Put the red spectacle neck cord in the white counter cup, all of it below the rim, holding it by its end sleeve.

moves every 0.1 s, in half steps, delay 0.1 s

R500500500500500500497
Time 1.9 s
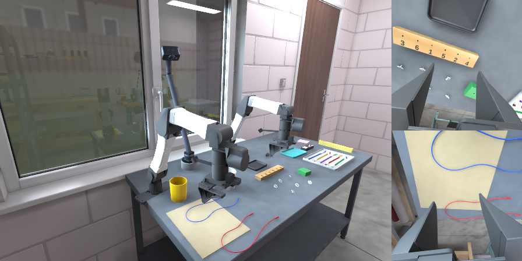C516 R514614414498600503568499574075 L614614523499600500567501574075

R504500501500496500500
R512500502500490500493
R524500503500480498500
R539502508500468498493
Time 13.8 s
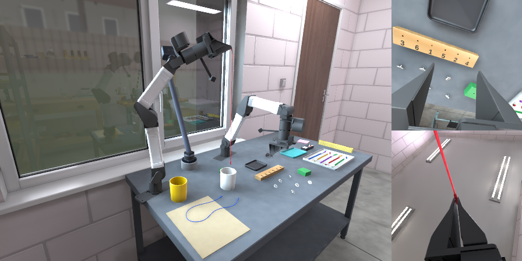C516 R543478479592461509490500599004 L614614523499600500567501574075

hold
hold
hold
hold
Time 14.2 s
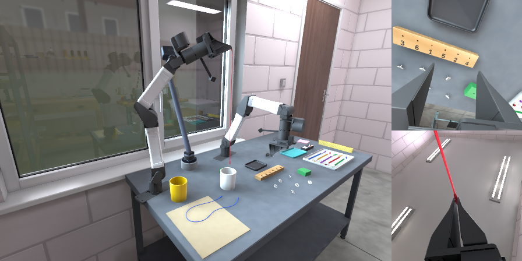C516 R543478479592461509490500599004 L614614523499600500567501574075

hold
hold
hold
hold
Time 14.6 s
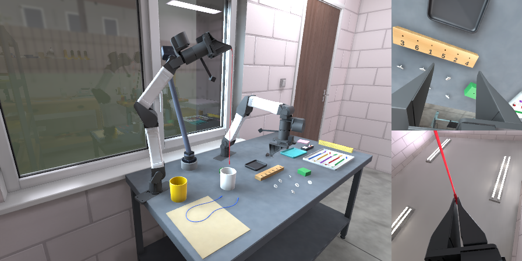C516 R543478479592461509490500599004 L614614523499600500567501574075

hold
R492506501498500502500
R493522505499500508500
R495544507498498514500
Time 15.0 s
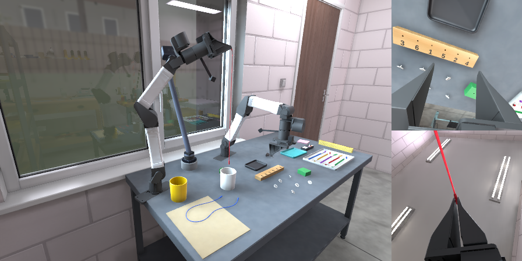C516 R543479479592462509490500599004 L614614523499600500567501574075

R497562508497498520500
R499574510496498526500
R498576512498498528500
R499568510498498524500
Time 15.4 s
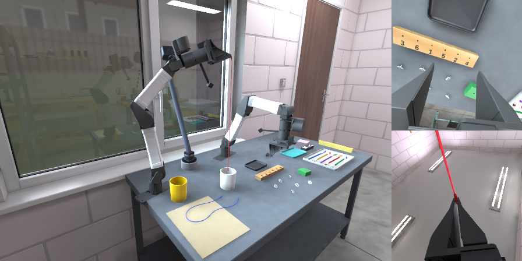C516 R543489480596473511488501599004 L614614523499600500567501574075

R497556508499498518500
R495544505500498514500
R493536505500500512500
R495528495501502510500
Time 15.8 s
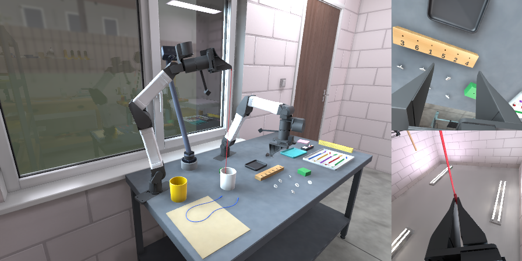C516 R544500482598485514487501599004 L614614523499600500567501574075

R496526485503504508500
R497524477503506508500
R498524475501508508500
R498520473501508508500
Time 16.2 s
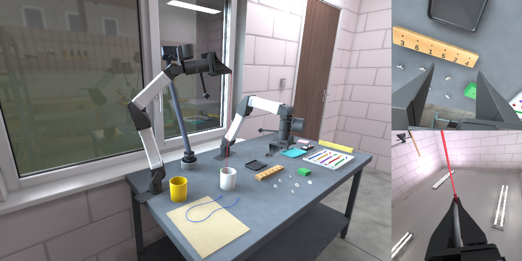C516 R544504480599490511489501599004 L614614523499600500567501574075

R498522473501508508500
R498522473501508508500
R498524475501508508500
R496524475501508508500
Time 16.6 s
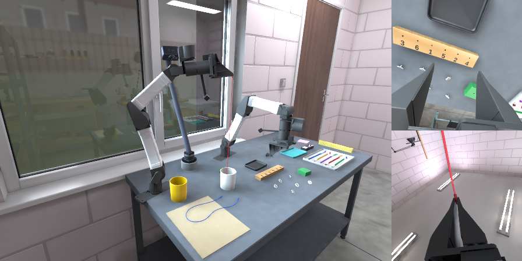C516 R545507475600494505495501600004 L614614523499600500567501574075

R496524473501508508500
R498524473503508508500
R499526478503506508500
R497526492501502508500
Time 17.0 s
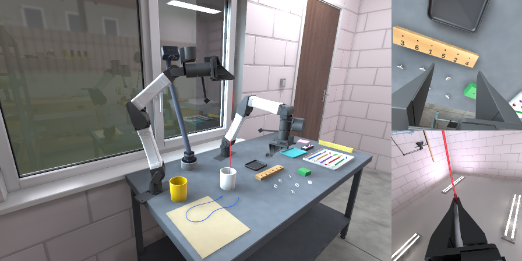C516 R545511470600498500500501600004 L614614523499600500567501574075

R495526505501498508500
R494528515501494510500
R493532521500492512500
R492534525502492512500
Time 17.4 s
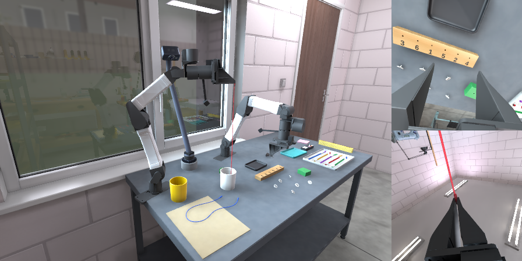C516 R546515469600502499501501600004 L614614523499600500567501574075

R492538527502490512500
R492538527500490512500
R492536529500490512500
R492536529500492512500
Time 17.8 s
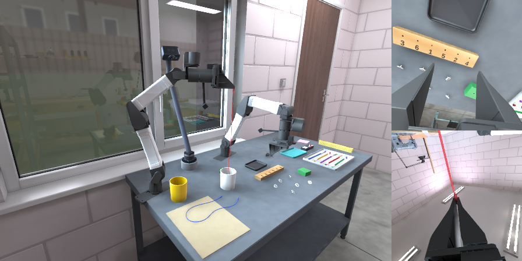C516 R546521474599509504496501600004 L614614523499600500567501574075

R492536525500492512500
R494538515500496514500
R495536505500498512500
R495536503500500512500
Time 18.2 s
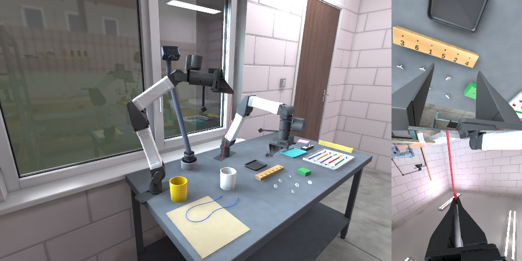C516 R545527478598516508491501600004 L614614523499600500567501574075

R498540502502500514500
R498538500502500514500
R500540500500500514500
R502546500500500514500
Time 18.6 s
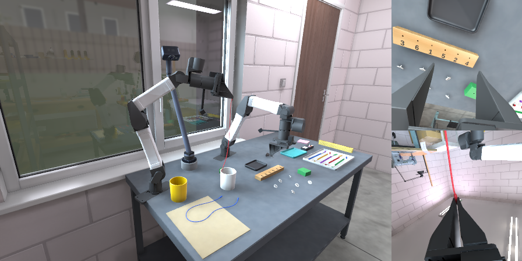C516 R545532478597522508491501600004 L614614523499600500567501574075

R502550498500500516500
R500552500501500518500
R500548500502500516500
R502554500501500518500
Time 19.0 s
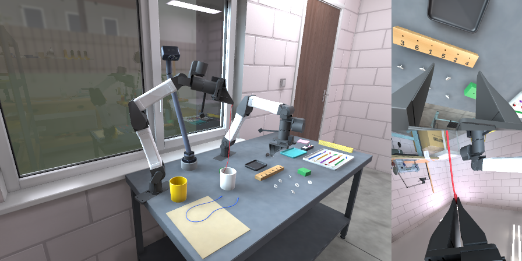C516 R545539477595530508492501600004 L614614523499600500567501574075

R502560502499500520500
R502560502501500520500
R504562503501500520500
R504562503501498522500
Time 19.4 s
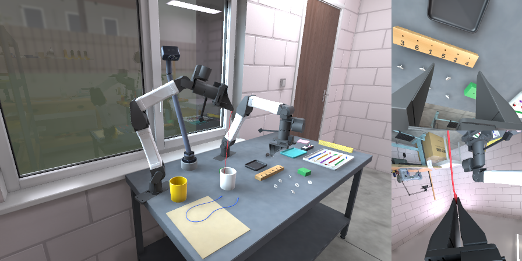C516 R546547477592538507492501600004 L614614523499600500567501574075

R502564502501498522500
R500562502501500522500
R498564502499500522500
R500564500499500522500
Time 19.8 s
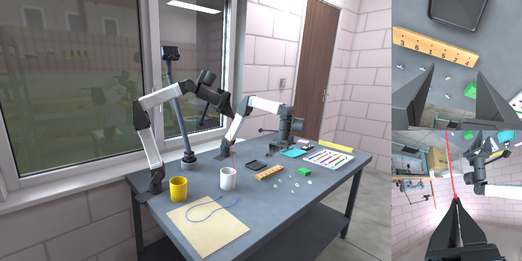C516 R546556478588548507492501600004 L614614523499600500567501574075

R500566500501500522500
R500564502501500522500
R498564502501500520500
R500562502501500520500
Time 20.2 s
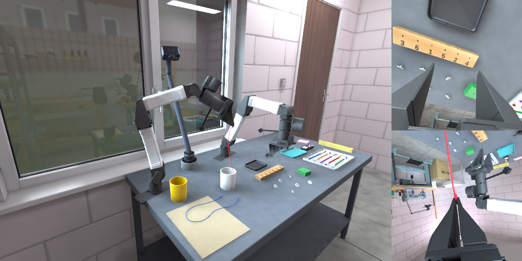C516 R546565478582557506492501600004 L614614523499600500567501574075

R502562502499500522500
R502562502499500522500
R500562502501500520500
R498562502501500520500
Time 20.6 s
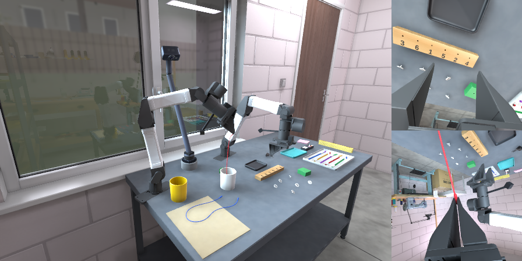C516 R547575478576565506491501600004 L614614523499600500567501574075

R500562502501500522500
R500562502501500522500
R496562499501500522500
R494562499501500522500
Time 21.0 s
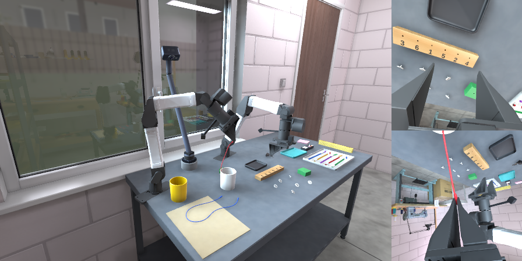C516 R548584478568573505491501600004 L614614523499600500567501574075

R494562501501500522500
R494564501501500520500
R492564501501500522500
R492562501501500520500
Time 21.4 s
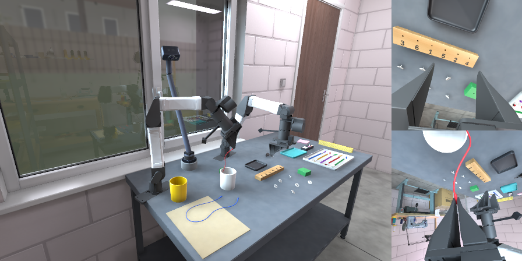C516 R548593478560580504491501600004 L614614523499600500567501574075

R493562503501500520500
R492562503501500520500
R495562503501500520500
R493558503501500520500
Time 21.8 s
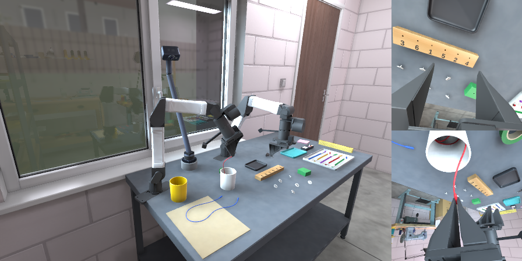C516 R547603478551586503491502600004 L614614523499600500567501574075

R493552503501500518500
R493538503
hold
hold
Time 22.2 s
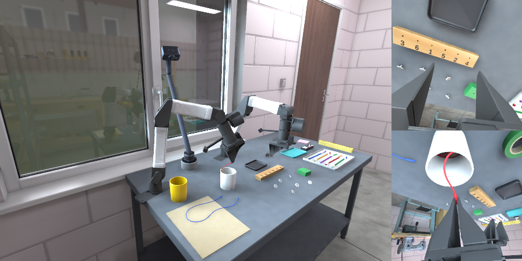C516 R546610478543590502490502600004 L614614523499600500567501574075

hold
hold
hold
hold
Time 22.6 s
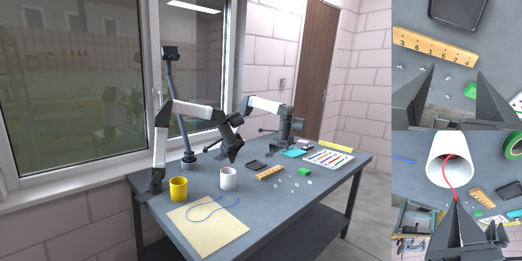C516 R546611478543590502490502600004 L614614523499600500567501574075

hold
hold
hold
hold
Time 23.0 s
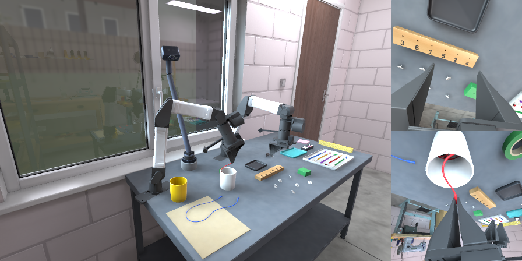C516 R546611478543590502490502600004 L614614523499600500567501574075

hold
hold
hold
hold
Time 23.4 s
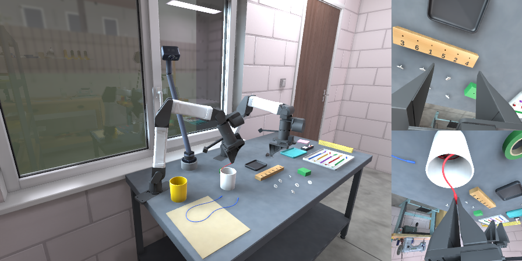C516 R546611478543590502490502600004 L614614523499600500567501574075

hold
hold
hold
hold
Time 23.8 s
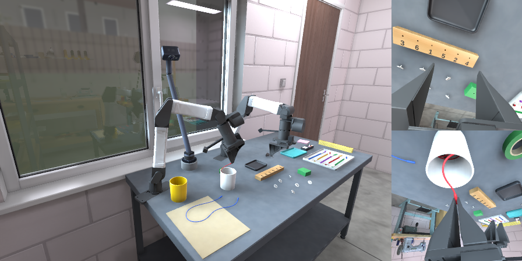C516 R546611478543590502490502600004 L614614523499600500567501574075

hold
hold
hold
hold
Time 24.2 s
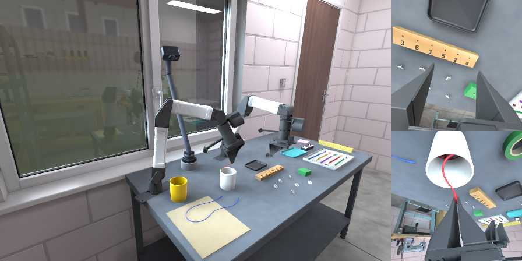C516 R546611478543590502490502600004 L614614523499600500567501574075

hold
hold
hold
hold
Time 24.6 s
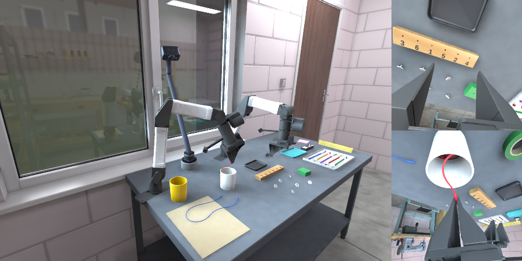C516 R546611478543590502490502600004 L614614523499600500567501574075

hold
hold
hold
hold
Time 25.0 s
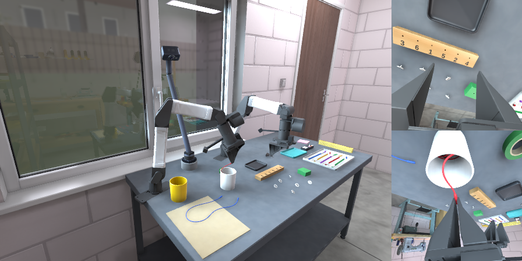C516 R546611478543590502490502600004 L614614523499600500567501574075

hold
hold
hold
hold
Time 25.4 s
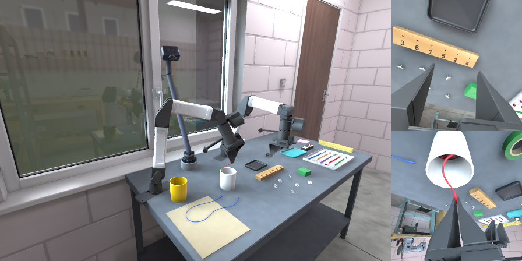C516 R546611478543590503490502600004 L614614523499600500567501574075

hold
hold
hold
hold
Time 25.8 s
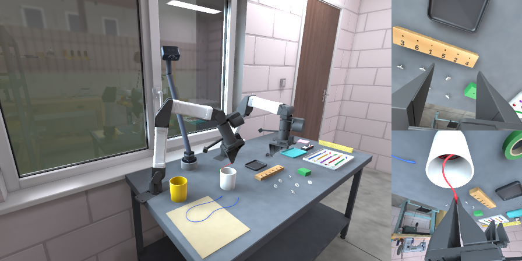C516 R546611478543590503490502600004 L614614523499600500567501574075

hold
hold
R495512503
hold
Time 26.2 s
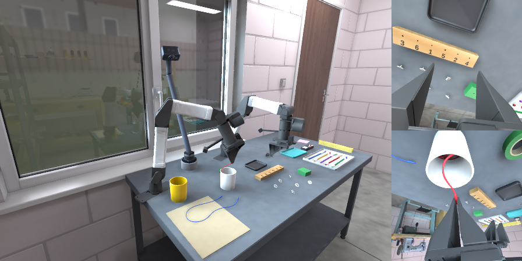C516 R546611478543590503490502600004 L614614523499600500567501574075

hold
hold
hold
hold
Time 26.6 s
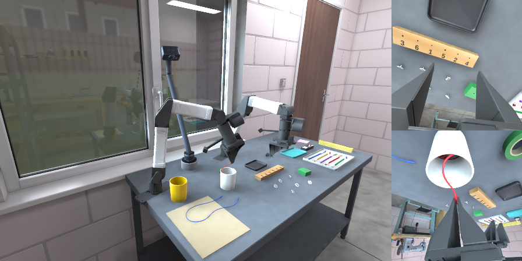C516 R546611478543590503490502600004 L614614523499600500567501574075

hold
hold
hold
hold
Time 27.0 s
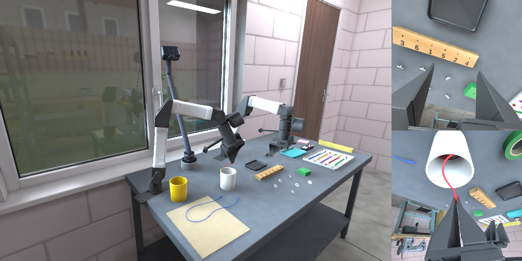C516 R546611478543590503490502600004 L614614523499600500567501574075

hold
hold
hold
hold
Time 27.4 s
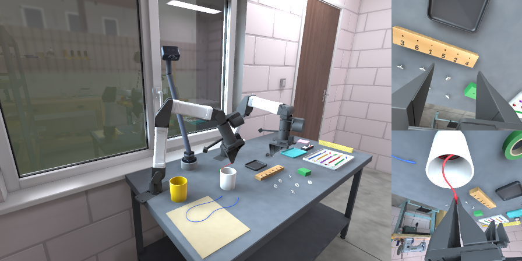C516 R546611478543590503490502600004 L614614523499600500567501574075

hold
R493520503503498507500
R492530503501496508500
R490542499499492508500
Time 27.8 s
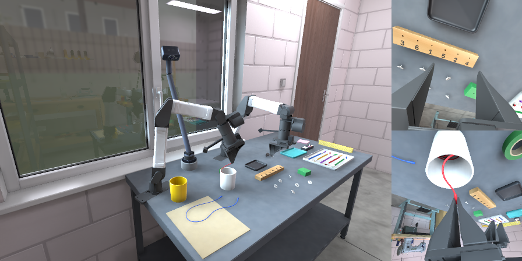C516 R546611478542591503490501599004 L614614523499600500567501574075

R488548496497490508500
R490550499497488508500
R492552499497488508500
R494552499497486506500
